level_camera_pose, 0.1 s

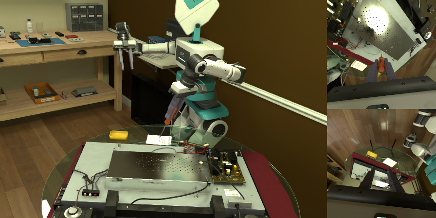R -181 551 1753, 20 82 -53, 93 0 36, 46. L 67 567 1170, -32 94 12, -67 -13 -73, 23. Base. Camera 888, 3 42 91, 100 -6 0
R455638688520582447593500536046 L517642543468594512433487427023 B500500500

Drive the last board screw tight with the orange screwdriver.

L523642538471595509445491417000
